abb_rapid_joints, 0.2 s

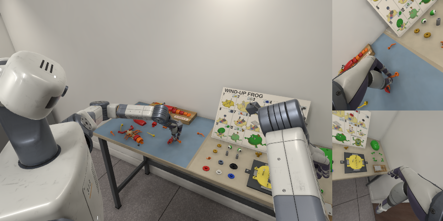R joints 94 32 -68 91 -117 93 -127, 634 -129 288, 0 0 -100, 100 0 0, 96, tips 15 -12 123, 21 106 124, 4 106 125, -13 107 122, -28 104 102. L joints 28 72 -32 116 40 -79 69, 509 423 46, 0 0 -100, -85 -53 0, 0, tips 15 -38 125, 17 -54 126, 7 -44 66, -10 -41 59, -22 -40 54. Torso joints 601. Base. Camera 228 -386 685, 24 85 -48, 96 -29 -3
T_ROB_R: MoveAbsJ [94.1,31.6,-67.8,90.5,-117.5,93.3,-127.3], vmax, fine, tool0;
T_ROB_R: g_MoveTo 96.0;
T_ROB_R: Set_thumb [14.9,-12.0,123.1];
T_ROB_R: Set_index [21.1,105.6,124.2];
T_ROB_R: Set_middle [3.9,106.3,125.3];
T_ROB_R: Set_ring [-12.5,106.7,121.6];
T_ROB_R: Set_little [-28.1,104.4,102.2];
T_ROB_L: MoveAbsJ [27.5,71.9,-32.4,115.8,39.9,-79.2,68.7], vmax, fine, tool0;
T_ROB_L: g_MoveTo 0.0;
T_ROB_L: Set_thumb [14.8,-37.6,124.9];
T_ROB_L: Set_index [17.0,-54.1,126.3];
T_ROB_L: Set_middle [6.8,-43.8,66.4];
T_ROB_L: Set_ring [-9.8,-41.5,59.0];
T_ROB_L: Set_little [-21.6,-40.3,53.5];
Set_torso [601.3];
Set_base [0.0,0.0,0.0];

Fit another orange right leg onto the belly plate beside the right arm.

T_ROB_R: MoveAbsJ [94.1,31.7,-67.8,90.4,-117.5,93.2,-127.5], vmax, fine, tool0;
T_ROB_L: MoveAbsJ [15.6,93.3,-32.1,116.2,55.3,-47.9,54.2], vmax, fine, tool0;
T_ROB_L: g_MoveTo 0.5;
T_ROB_L: Set_thumb [15.9,-45.8,122.6];
T_ROB_L: Set_index [17.4,-46.1,124.3];
T_ROB_L: Set_middle [6.9,-43.8,66.3];
T_ROB_L: Set_ring [-9.9,-40.9,59.7];
T_ROB_L: Set_little [-21.0,-40.3,54.2];
Set_base [0.0,-0.1,0.0];
